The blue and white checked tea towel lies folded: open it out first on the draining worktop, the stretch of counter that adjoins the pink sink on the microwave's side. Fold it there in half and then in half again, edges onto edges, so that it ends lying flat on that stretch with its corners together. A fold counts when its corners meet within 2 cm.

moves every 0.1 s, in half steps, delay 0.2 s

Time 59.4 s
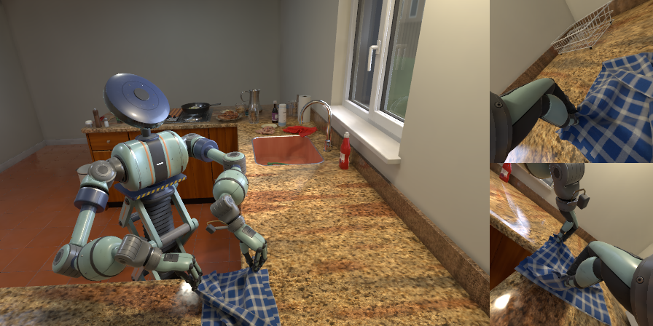C523 R457672427534594503594466508000t516539626i520552626m508551627r488547621e350668454 L503675447508600496412509547000t516463626i521449626m505449626r488453622e483626546

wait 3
L500516504502498503500
L502534503504494507500
L501540502504492507500
L499538503503494505500
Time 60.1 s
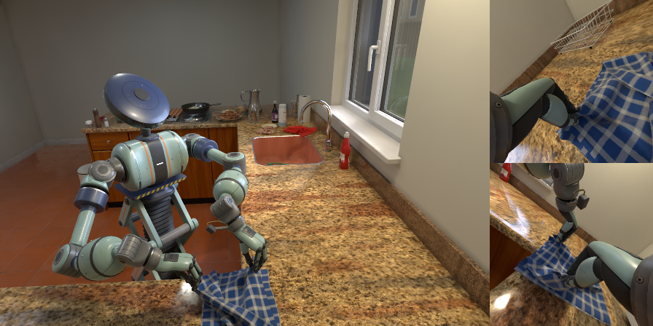C523 R457672427534594503594466508000t516539626i520552626m508551627r488547621e350668454 L503676447507600497412507547000t516463626i521449626m505449626r488453622e483626546

L494532506
L492526507
L492512507
hold
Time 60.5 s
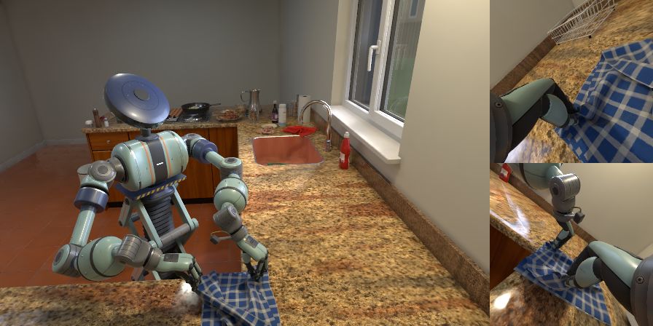C523 R457672427534594503594466508000t516539626i520552626m508551627r488547621e350668454 L503685446502600499410502543000t516463626i521449626m505449626r488453622e480631543

hold
hold
L497498506501500502500t504462482
Lt502472487i499513494m500506495r500496500
Lt500491495i500497499m499494498r500490500
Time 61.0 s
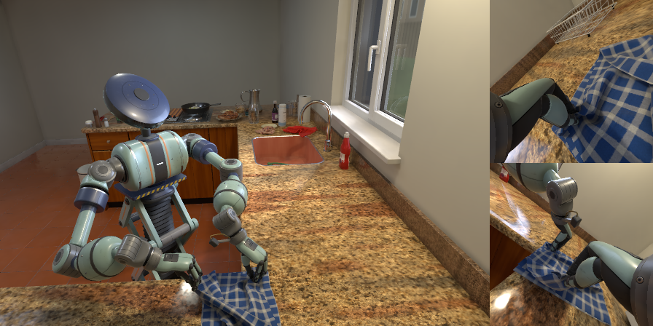C523 R457672427534594503594466508000t516539626i520552626m508551627r488547621e350668454 L503687446503600499410503543000t516463626i521449626m505449626r488453622e480632543

Lt499506499i500494499m499489500r500485501
Lt499509499i500486500m499487500r500490500
Lt499512500i500488499m500490500r500492500
Lt500506500i500493500m500496500r500495499
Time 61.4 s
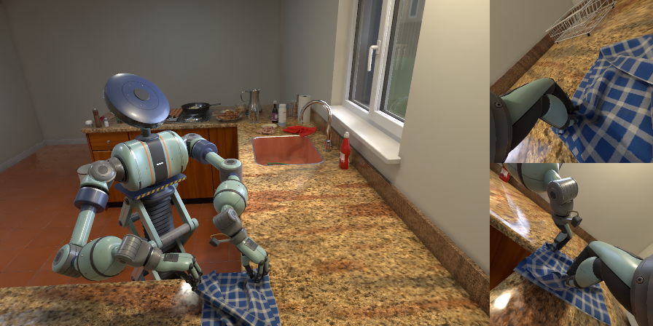C523 R457672427534594503594466508000t516539626i520552626m508551627r488547621e350668454 L503687446502600500410502543002t515462624i521445626m504444625r488444622e479632543

Lt500501500
Li500501500m500501500r500498500
Li500501500
hold
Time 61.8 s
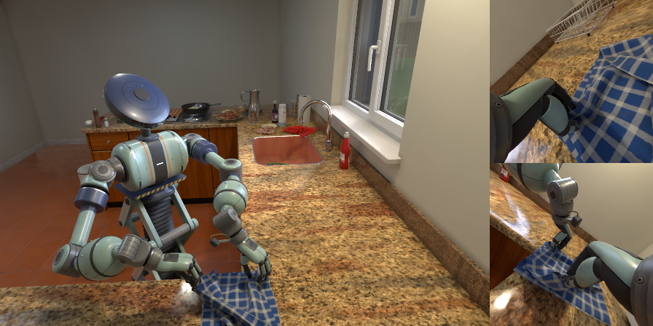C523 R457672427534594503594466508000t516539626i520552626m508551627r488547621e350668454 L503687446502600500410502543022t515472624i521435625m504435625r488436621e479632543

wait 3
L499494507
L502492508
L502490508
L500492509e480500486
hold
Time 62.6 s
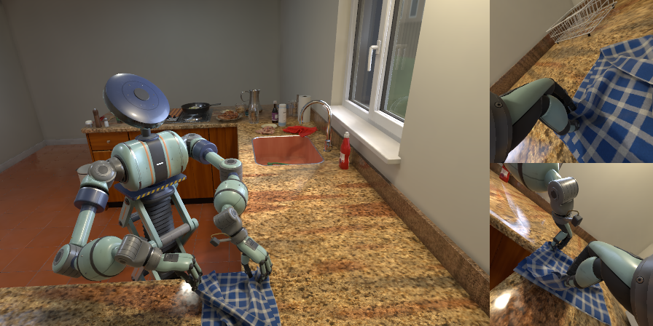C523 R457672427534594503594466508000t516539626i520552626m508551627r488547621e350668454 L503686446502600500410502543020t515471624i521435625m504435625r488435622e480632543

hold
hold
Lt500497500i500503500m500503500r500504500
Lt500496500i500504500m500505500r500505500
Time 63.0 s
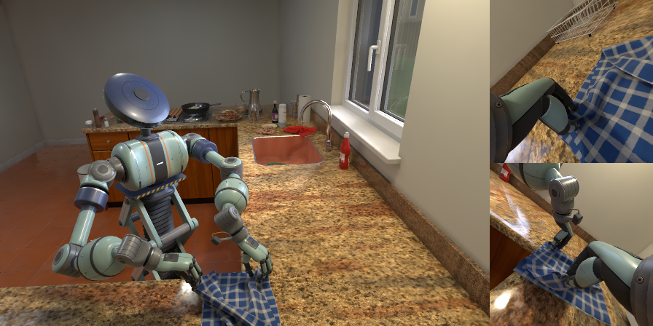C523 R457672427534594503594466508000t516539626i520552626m508551627r488547621e350668454 L504686447502600500410502543020t515471624i521435625m504435625r488435622e480631543

Lt500496500i500504500m500505500r500505500
Lt500496500i500505500m500505500r500506500
Lt500496500i500505500m500505500r500505500
Lt500496500i500505500m500505500r500506500
Lt500496500i500505500m500505500r500506500
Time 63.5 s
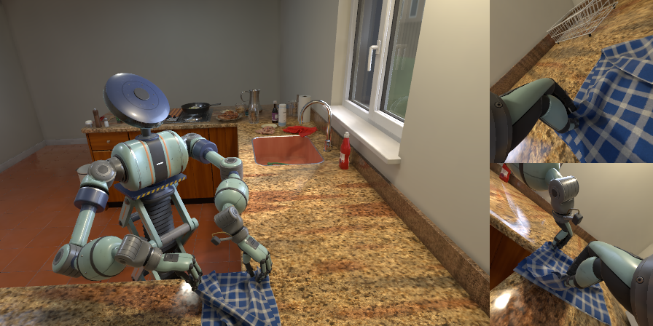C523 R457672427534594503594466508000t516539626i520552626m508551627r488547621e350668454 L504686447502600500410502543011t515467624i521440625m504441625r488441622e480631543

Lt500496500i500505500m500505500r500506500
Lt500496500i500505500m500505500r500506500
Lt500495500i500506500m500506500r500505500
Lt500493499i500507498m500506499
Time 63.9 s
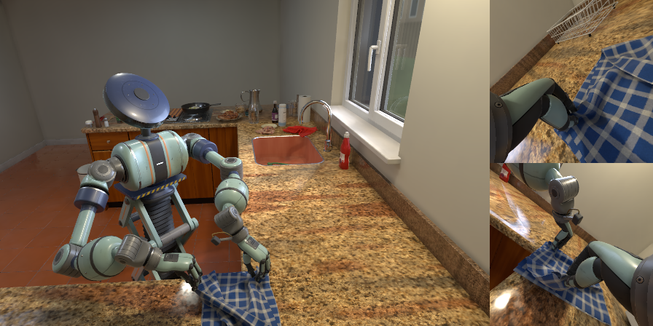C523 R457672427534594503594466508000t516539626i520552626m508551627r488547621e350668454 L504686447502600500410502543002t515463624i521445626m504447626r487448622e480631543

Lt500495499i500504499m500502499
Lt501481494i499510496m501506497
Lt503469487i498516493m501510494
Lt504461481i497521490m501513493
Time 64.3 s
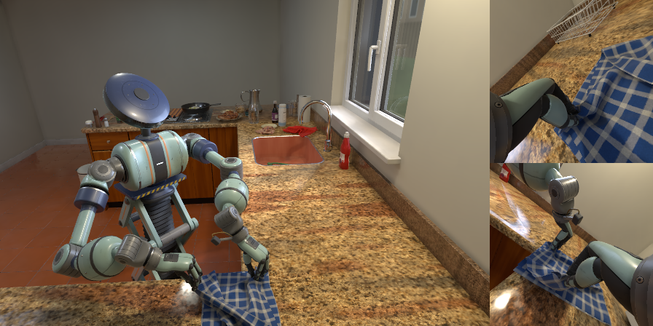C523 R457672427534594503594466508000t516539626i520552626m508551627r488547621e350668454 L504686447502600500410502543000t515464626i521449626m504449627r487452622e480631543

hold
hold
hold
L493474504498502497500
L489450501496506493500
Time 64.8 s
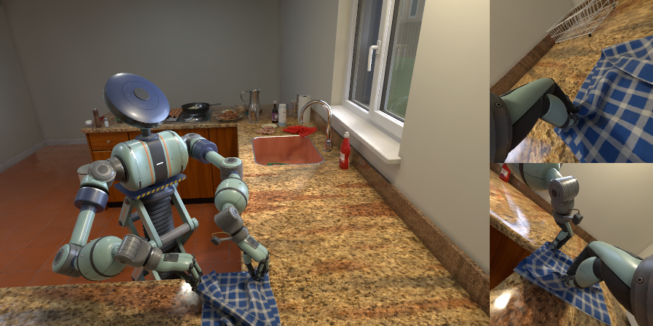C523 R457672427534594503594466508000t516539626i520552626m508551627r488547621e350668454 L504686447502600500410502543000t515463626i522449626m504449626r487453622e480631543

L489442501495508491500
L489448501496506493500
L492466502498504497500
hold
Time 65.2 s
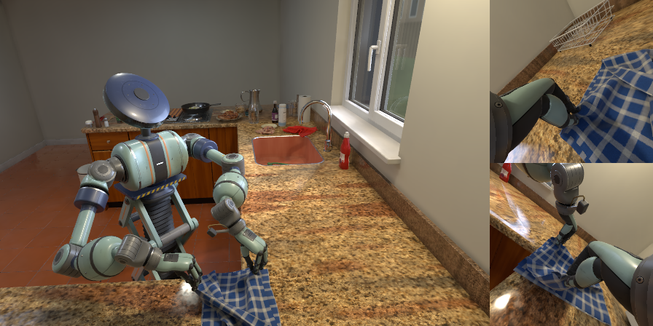C523 R457672427534594503594466508000t516539626i520552626m508551627r488547621e350668454 L503676446507600497412508547000t515463626i522449626m504449626r487453622e482627545

hold
hold
hold
hold
L502518508502496503500
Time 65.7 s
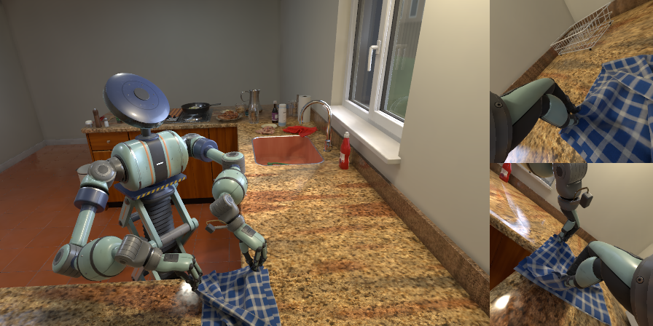C523 R457672427534594503594466508000t516539626i520552626m508551627r488547621e350668454 L503674446508600496413509548000t515463626i522449626m504449626r487453622e482625545

L508536509504492507500
L505542509504492507500
L500538509501496506500
L497534506500498504500
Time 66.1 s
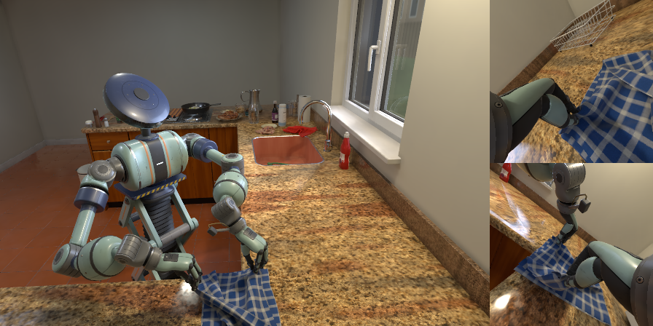C523 R457671427534594503594466508000t516539626i520552626m508551627r488547621e350668454 L503676446506600498411506546000t515463626i522449626m504449626r487453622e481627544

L494528506t504463482i497521490
L494514506t502475489i498510495m501504496r499493501
L494506506t500499497i499492500m500488499r499481501
L495504507t500516499i500479499m500474501r499472501
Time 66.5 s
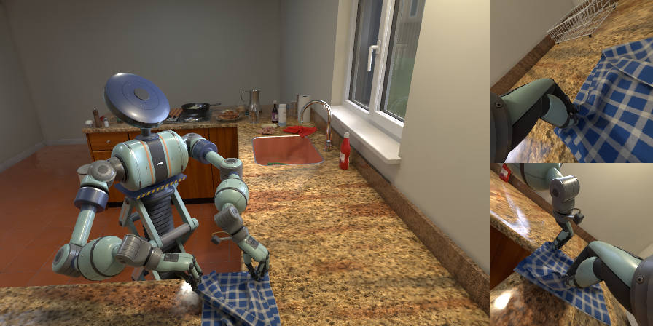C523 R457672427534594503594466508000t516539626i520552626m508551627r488547621e350668454 L504685446502600499410502543000t515463626i522449626m504449626r487453622e480632543

L495504507t500521500i500480500m500479500r500480500
L497504506t500521500i500482499m500486499r501492498
L497504506t500509500i500492500r501496498
L497502506t500502500i500498500
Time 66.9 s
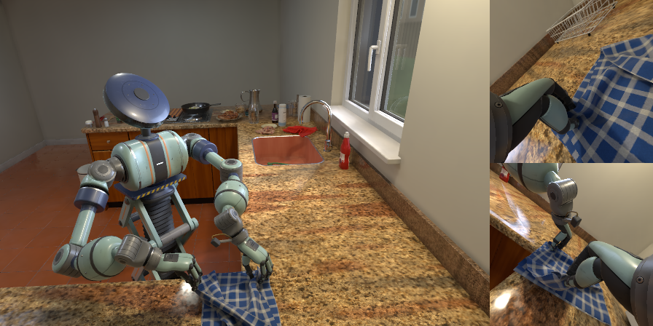C523 R457672427534594503594466508000t516539626i520552626m508551627r488547621e350668454 L504687446502600499410502543018t515468624i521437626m504433627r486432623e480633543

L497500506e476502482
Lr500499500
L496498505
hold
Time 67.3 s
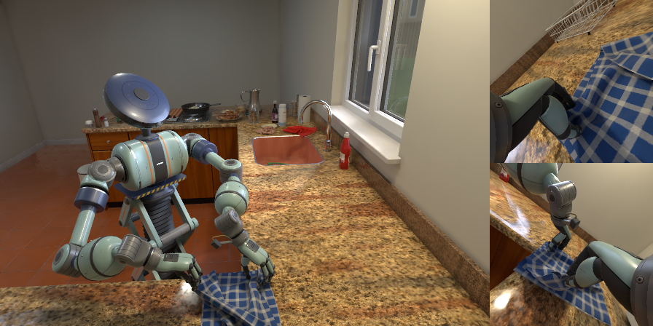C523 R457672427534594503594466508000t516539626i520552626m508551627r488547621e350668454 L504689446502600499410502543042t515482624i521425626m504425625r487425621e479633543

hold
L495498507
hold
hold
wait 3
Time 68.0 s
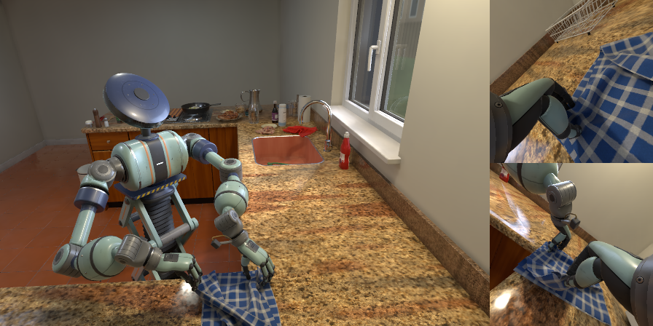C523 R457672427534594503594466508000t516539626i520552626m508551627r488547621e350668454 L504689446502600499410502543041t515481624i521425626m504425625r487424621e479632543

hold
L497502506
L497504506t501500500
L495504507
Lt501502500i500498500m500499501r500498500
L495504507t501506500i500495499m500495500r500495500
L492504509t501511500i500491500m500492500r500492500
L489504509t501513500i500493500
L489504509t500512500
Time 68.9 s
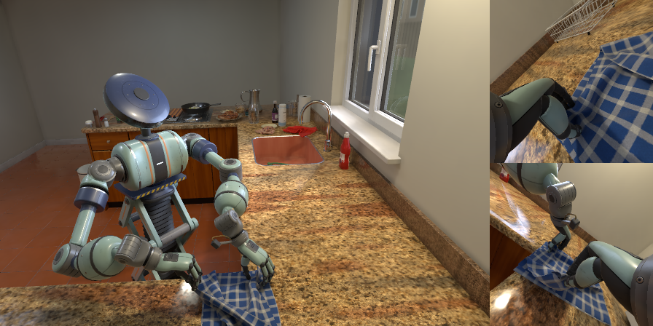C523 R457672427534594503594466508000t516539626i520552626m508551627r488547621e350668454 L504689446502600499410502543042t515481624i521424626m504423625r487423621e479632543

L489504509t500510500
L491504508
L493504508
L495504507t500502500
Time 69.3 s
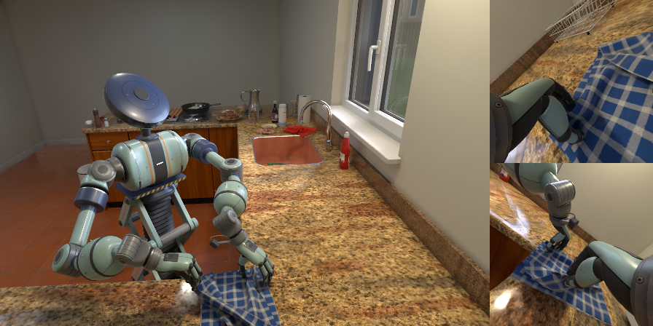C523 R457672427534594503594466508000t516539626i520552626m508551627r488547621e350668454 L502689447502600499410502543060t515492624i521417626m504417625r487416621e480632544

Lt500501500
Lt500499500
hold
L497502506t500501501i500497500m500497501r500497500
L497494506t500502501i500496500m500496501r500496500
L499482507m500496500
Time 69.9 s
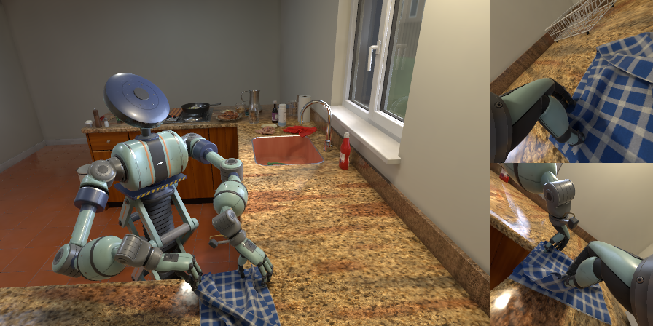C523 R457672427534594503594466508000t516539626i520552626m508551627r488547621e350668454 L502689447501600499410502543062t515494624i521417626m504417625r487416621e480632544

L504472511
L510466517i500501500m500503500r500502500
L513474518t500496500i500505500m500507500r500506500
L513488518t500492500i500509500m500510500r500510500
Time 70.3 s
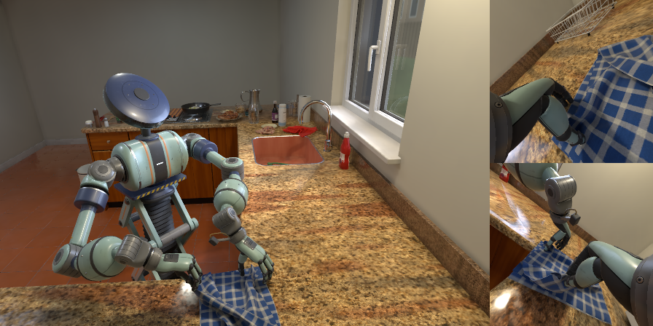C523 R457672427534594503594466508000t516539626i520552626m508551627r488547621e350668454 L502686448502600499410502543068t515496625i521413626m504413625r487413621e482631545

L508498514t500491500i500511500m500507500r500507500
L502502508t500491500i500505500m500505500r500505500
Lt500491500i500504500m500504500r500504500
Lt500494499i500505499m500504499
